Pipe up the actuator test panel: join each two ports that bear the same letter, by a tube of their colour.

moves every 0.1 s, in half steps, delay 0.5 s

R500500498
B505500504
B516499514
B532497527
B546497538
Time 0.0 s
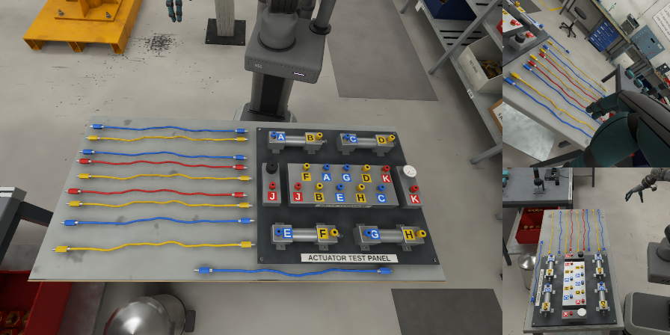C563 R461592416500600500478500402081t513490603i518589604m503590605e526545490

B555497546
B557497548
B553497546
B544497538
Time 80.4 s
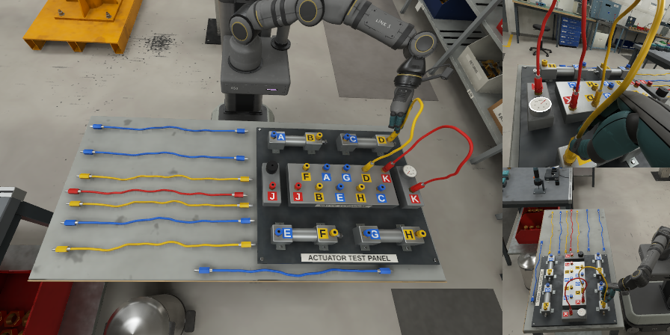C563 R619635355536587465430500428000t513530605i513548606m505537562e553597435

R498502498t502525489i504475487m500500497
R500508498
R500512498m500500497
R502516498
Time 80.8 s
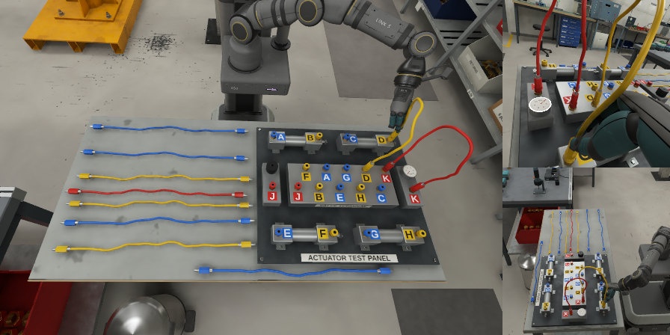C563 R619635355536587465430500428000t514531605i515546606m505537560e553597435

R502518498
R502520496m500500498
hold
hold
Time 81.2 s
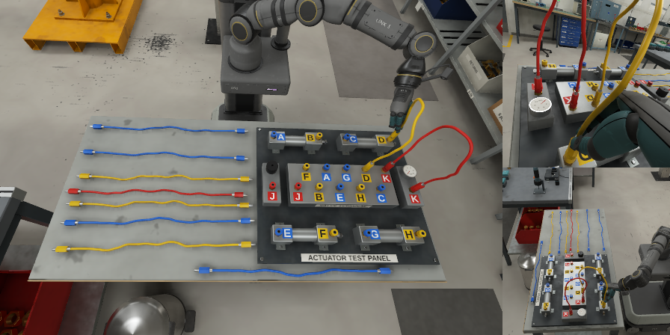C563 R619635355536586465430500428000t513532604i514546606m505537557e553597435

R502518498m500500498
hold
hold
R500522498
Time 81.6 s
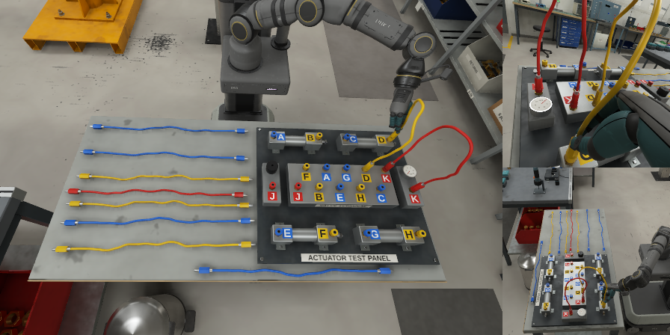C563 R619635355536586464430500428000t513532604i514546606m505537555e553598435

R500526498
R500528496
R502530496
R502534496
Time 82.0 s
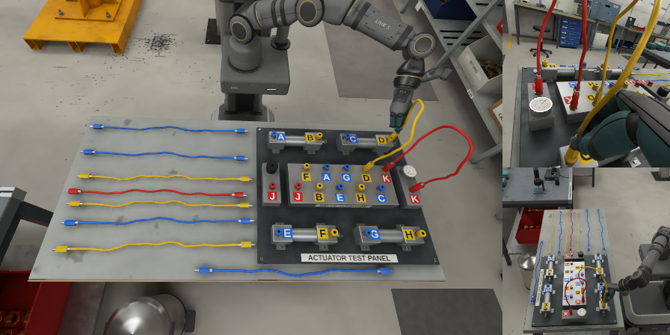C563 R619635355536586464430500428000t513532604i514546606m505537553e553598435

R504536498
hold
R502526500
R502514498
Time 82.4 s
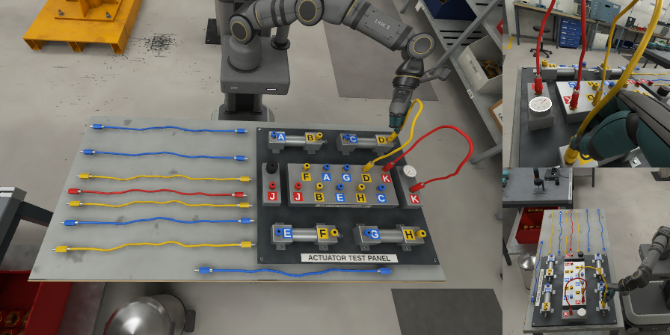C563 R619636355536586464430500428000t513532604i514546606m505537553e553597435

R500502498
R500492498
R500486498
R498486498
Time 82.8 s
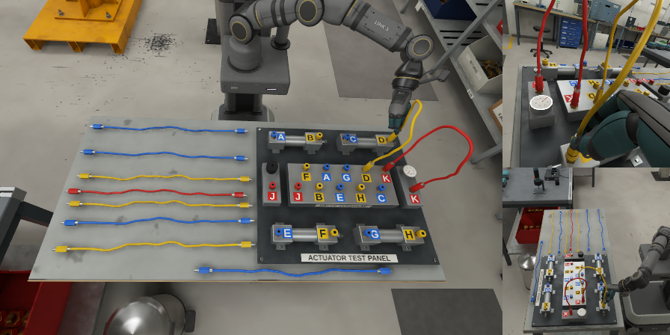C563 R619637355537586464430500428000t513532604i514546606m505537553e553598435

hold
Rm500501499
hold
Rt503524489i505476488
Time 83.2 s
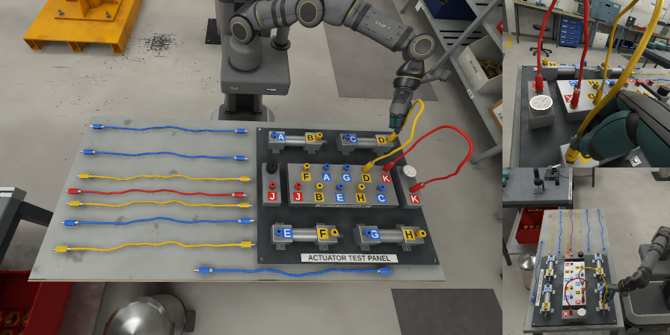C563 R619636355535587465430500428000t513532604i513547606m505537553e553598435

Rt502521491i504479490
Rt502514494i503485493m500500502
Rt500501498i500499498m500499506
Rt500492500i499509500m500500506
Rt501490500i498512500m500499507
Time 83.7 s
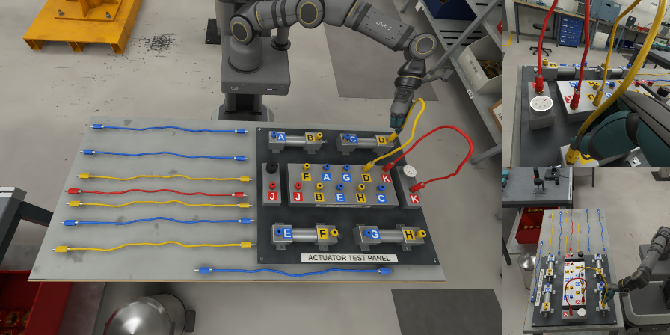C563 R619635355535587465430500428000t513532605i513546606m505538552e553598435

Rt501490500
Rt500496500i499504500
Rm500500501
R496496502m500500501
R484476509502498500500
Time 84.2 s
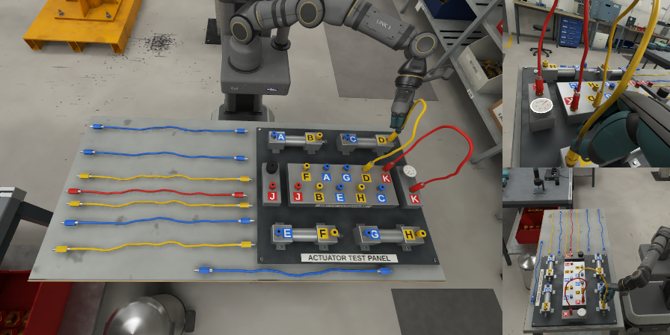C563 R619634355536587465430500428006t513526604i513553605m505537559e553598435

R468454513502492500500
R436444510510480500500
R406448503518468499500
R380464492524460499500
R366478489526454499500
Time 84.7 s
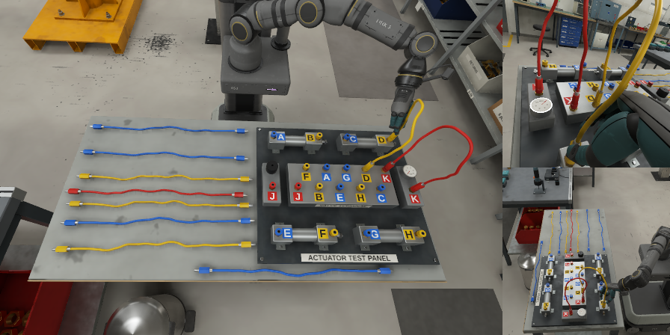C563 R619634355536587465430500428012t513522604i513557605m505536562e553597435

R355494485524454499500
R349502485520456499500
R343510488516462497500
R340514492510466494500
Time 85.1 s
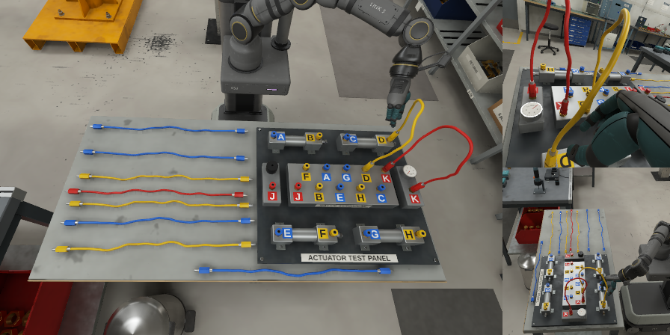C563 R608626357540589476440505420012t513522604i513557605m505536562e538580439

R338520498506472490500
R338524502501478486500
R338528506499482484500
R338530510497486480500
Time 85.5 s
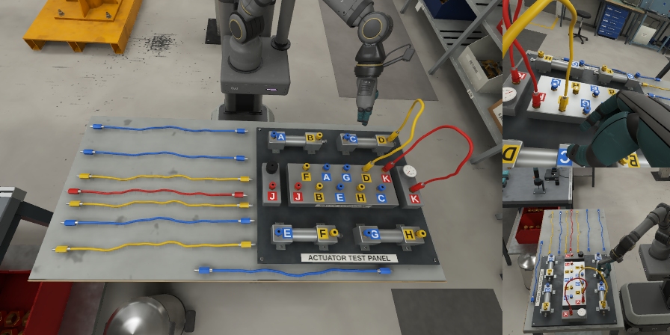C563 R583625355544590500464517408012t513522604i513557605m505536562e519570442

R338532514495488478500
R340536516491490476500
R343542518489492474500
R345546522485492473500
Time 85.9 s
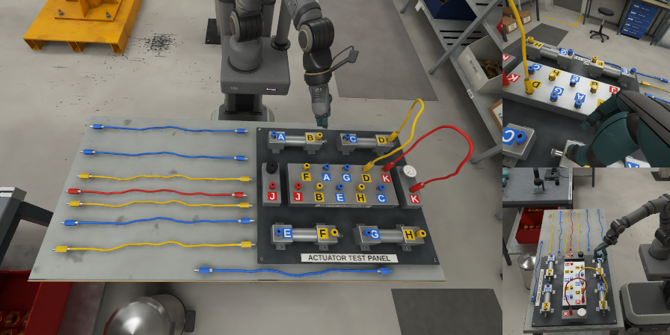C563 R554628355549587510481522404012t513522604i513557605m505536562e508567449

R351552527483492473500
R361556531479492473500
R381562532477494475500
R405562531475494479500
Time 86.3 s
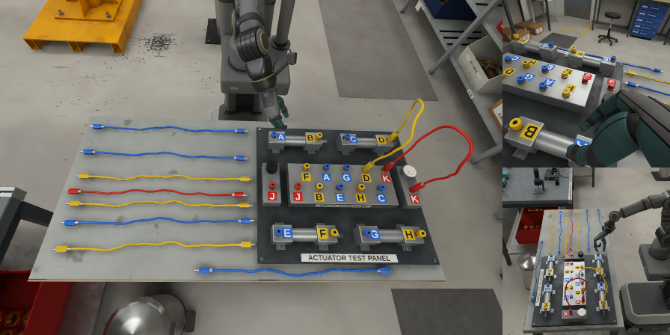C563 R526634358560580511490521403012t513522604i513557605m505536562e503566452

R447558524481494485500
R483550517488492490500
R504532508494494494500
R506516504
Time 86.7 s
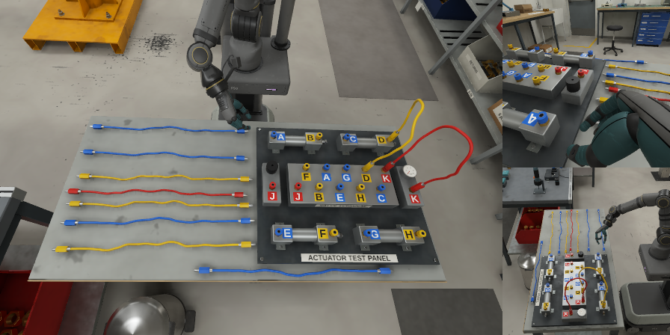C563 R501643362572569506497512401012t513522604i513557605m505536562e496569443

hold
hold
hold
hold
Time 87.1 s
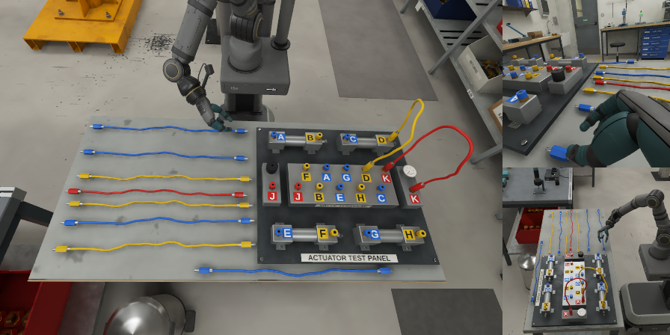C563 R492653366578562502501501400012t513522604i513557605m505536562e490573435

hold
R502500498
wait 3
R508510500
R518518501500502500500
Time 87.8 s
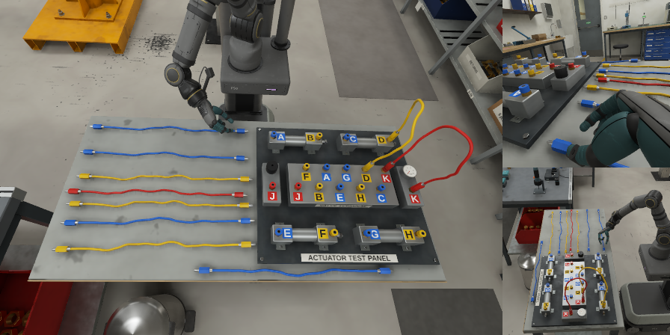C563 R493654367579562502502500400012t513522604i513557605m505536562e490573435

R532530501
R538532503502502500500
R532530501502502500500
R522520501
R510510500
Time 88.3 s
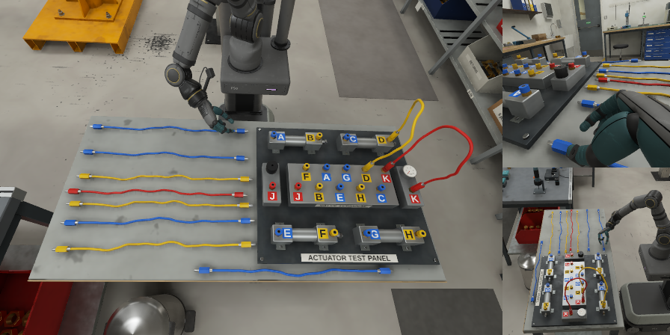C563 R494655366579562502502500400012t513522604i513557605m505536562e490573435

hold
hold
Rt500502500i500497500
Rt500504500i500495500
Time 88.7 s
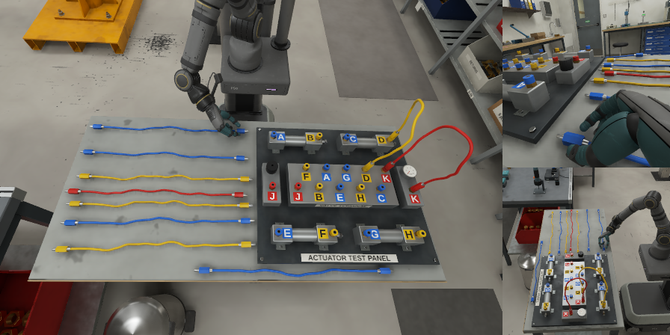C563 R500660367579562501501501400012t513522604i513557605m505536562e491574433

Rt500504500i500495500
Rt500504500i501495500
Rt500504500i501494500
Ri501494500
Rt500504499i500495498
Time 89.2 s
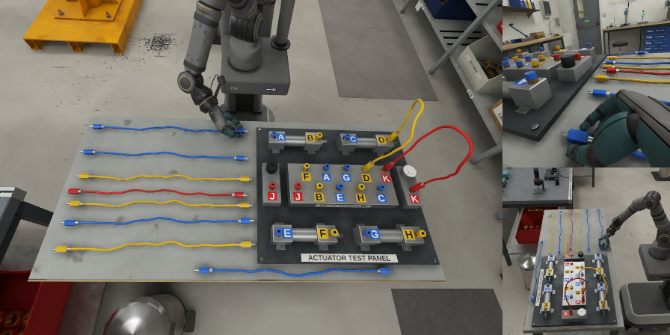C563 R501661367579562501501501400011t513523604i513556605m505536562e491574433

Rt501514495i502485494m500500498
Rt502524489i504477488m500500497
hold
R500498500t502515495i503485494m500500497
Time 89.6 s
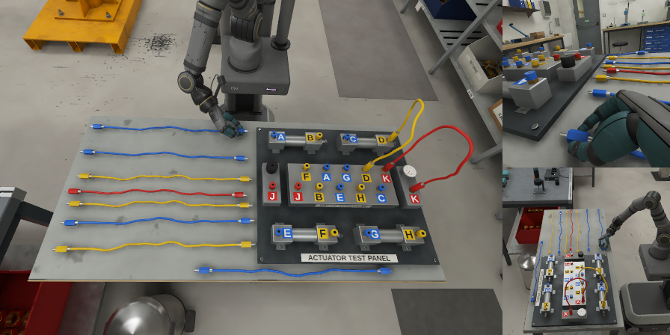C563 R501661367579562501501501400004t513526605i513551606m505536562e491574433

R500492500t502510497i501489496m500500497
R500480500
R500454498m500500497
R500432498
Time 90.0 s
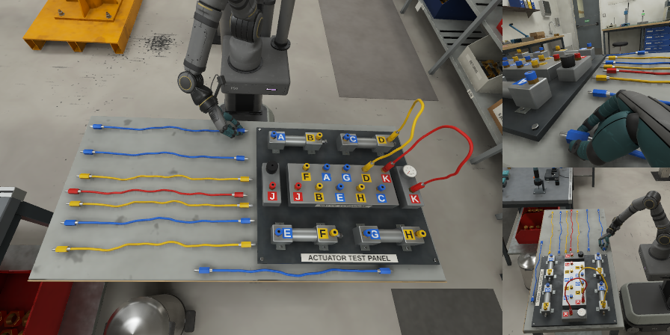C563 R501661367579562501501501400002t513528604i514549605m505536560e491574433

R500426500
R500436500m500500498
R500460500t502513496i502488495
Rt502512496i502489496m500501498
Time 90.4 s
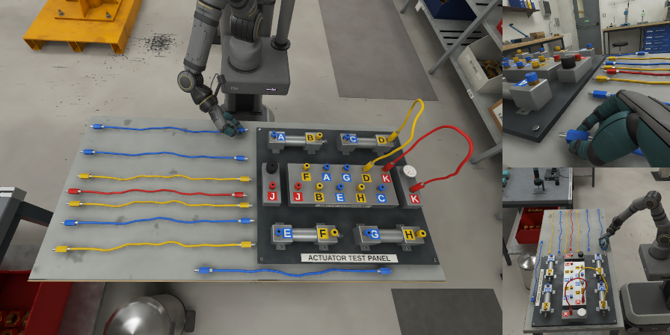C563 R501659367579562501500501400003t513527604i514549605m505537557e492573435

hold
hold
hold
R508480500498494508500
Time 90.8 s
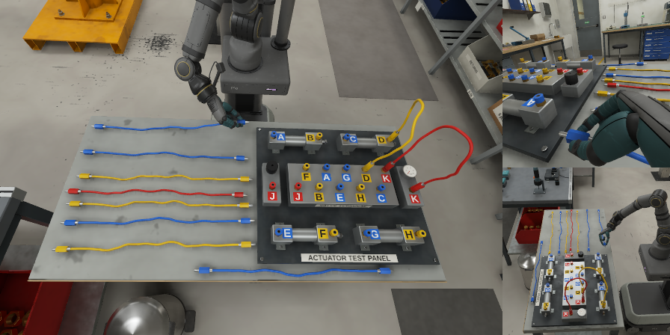C563 R501647367579562501500501400003t513527604i514549605m505537555e495569443

R518462501497488518500
R538446505493480534500
R558442508490476544500
R576438511486472553500
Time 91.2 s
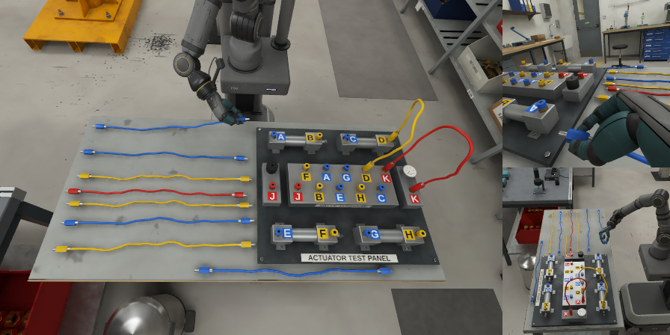C563 R501646367579562501501501400003t513528604i514549605m505538553e495569443

R589438513482470557500
R597440512480472559500t502514495i501486494
R603446512478472557500t502517494i502484493
R610450508478474555500t502520492i503481491
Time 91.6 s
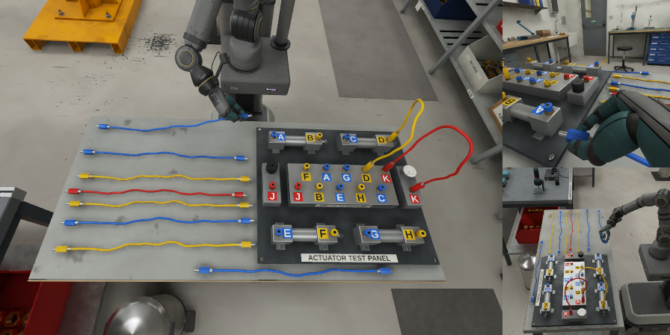C563 R505640368570572505509499400003t513528604i514549605m505538553e499566451

R614456506478474553500t501513496i502489496m500500499
R620462500478474553500t501511496
R622468496476472551500
R624476487474468547500i501489496
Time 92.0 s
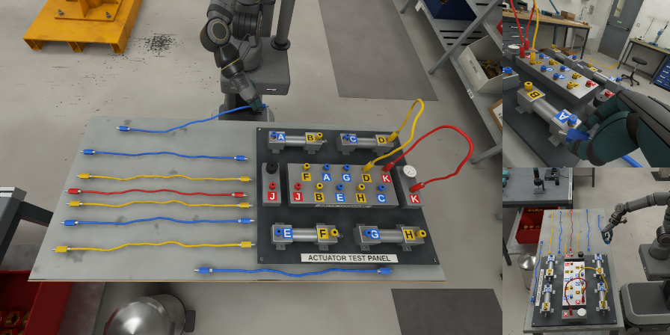C563 R519630370540591506527495404003t514528604i513549605m505538553e504565466

R621484484474464545500
R615492476471460539500
R609500472471454535500
R601508466469450529500t501513496i502488495
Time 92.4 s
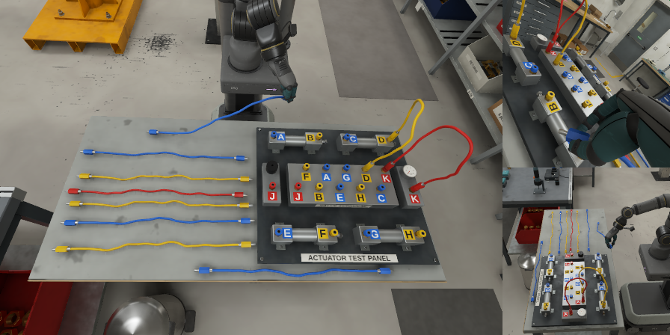C563 R539623371507600497544494410003t513527604i514549605m505538552e507566470

R595516463467446525500t502516495i503485494
R585524459467444519500t502518493i503483492
R577532459467444517500t502521492i503480491
R563546464468450513500t502523490i504478489
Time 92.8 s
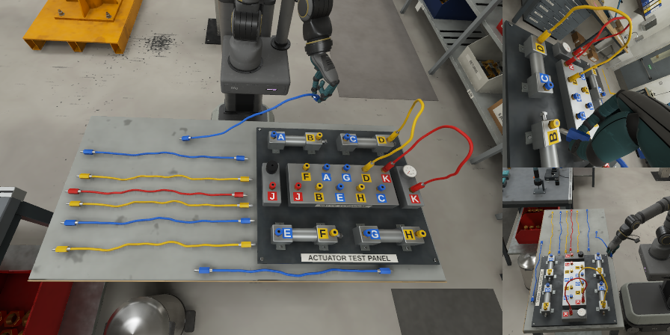C563 R559620367483596479564495424003t514527604i513549605m505538552e509565460

R547558470472458509500t502526488i505476487
R527566481480472505500
R512562492488484502500t502525489
R502544498t501518493i504482492
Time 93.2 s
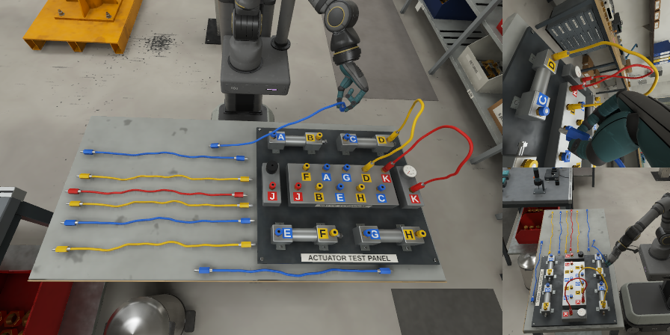C563 R576623360480587455586494450003t514528604i513549605m505538552e510567447

Rt500511496i502490496
hold
Ri502489496
Rt499510497
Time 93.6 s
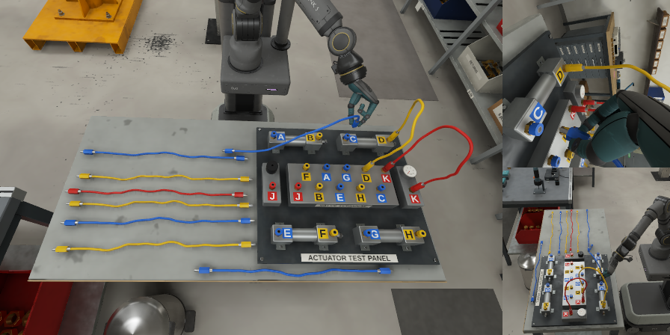C563 R585633355488578439596493472002t515528604i513549605m505538552e513570441

hold
hold
hold
hold
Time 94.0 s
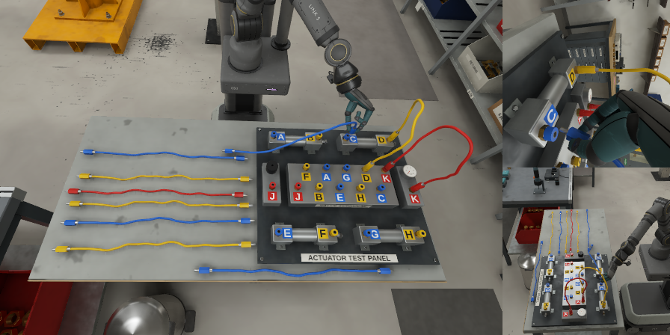C563 R585637355489577438596493474003t515528604i513550605m505538552e514570441

hold
R498498500490500512500
R498498502481500525500
R502496504473498533500
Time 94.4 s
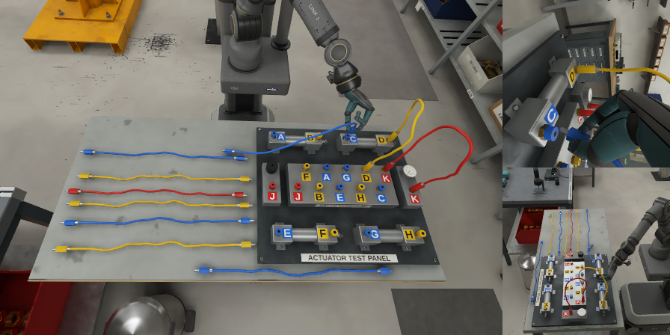C563 R585637355489577438596493474003t514527604i513549605m505538552e514570441

R500496504471500531500
R500500502479500521500
R500504500
R498504500498500504500
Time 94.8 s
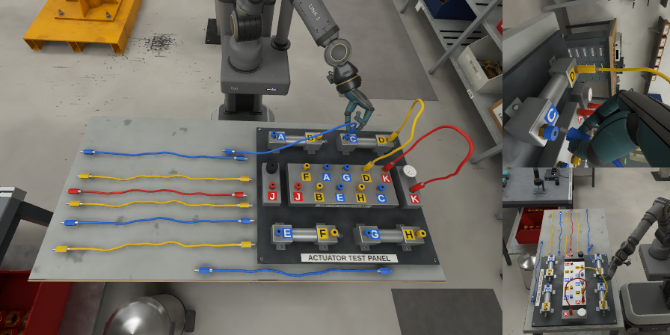C563 R585637354486575436596496474003t514527604i513549605m505538552e516570442

R498502500
hold
hold
hold
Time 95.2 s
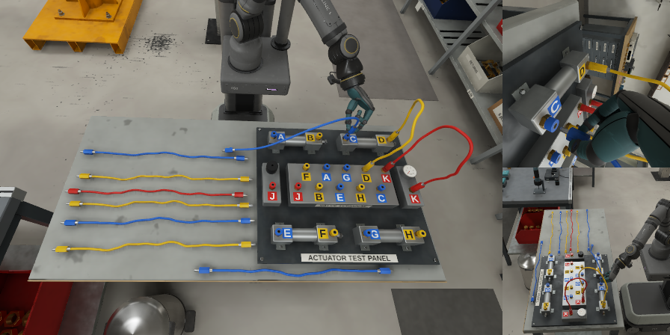C563 R585636355475561425596507474003t514527604i513549605m505538552e519570444

hold
hold
Rt499511496
hold
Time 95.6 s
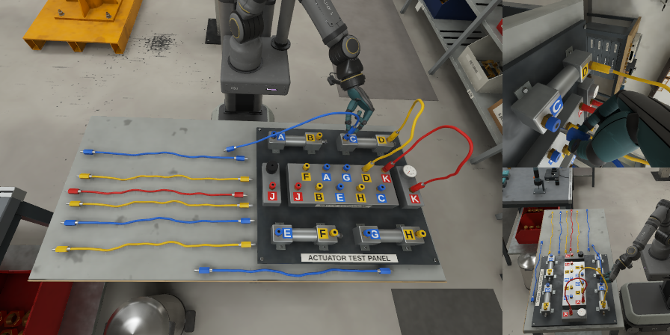C563 R585637355474561425596509474003t514527604i513549605m505538552e519570444

R498500500
R500504500504500498500
R500506500
R500506498504500498500
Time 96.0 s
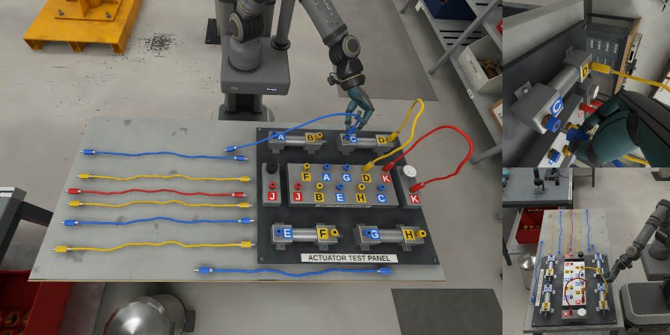C563 R585637355474561425596509474003t514527604i513549605m505538552e519570444

R500504498502500500500
R498504498
R498506500
R498510500
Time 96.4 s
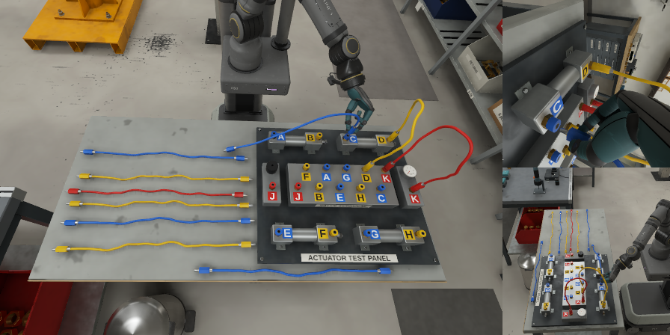C563 R585637355474562426596508474003t514528604i513549605m505538552e519570443

R498512500
hold
Rt500513496i503487495
Rt501516495i503484494
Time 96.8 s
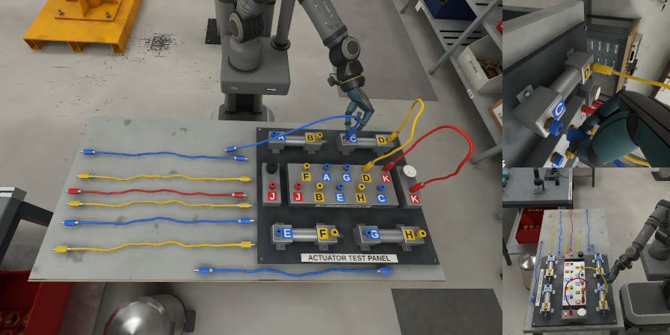C563 R585638355475563427596508474003t514528604i513549605m505538552e520571443

Rt501518493i503481492
Rt502521492i503478490
Rt503523490i504475488
Rt503524489i504474487
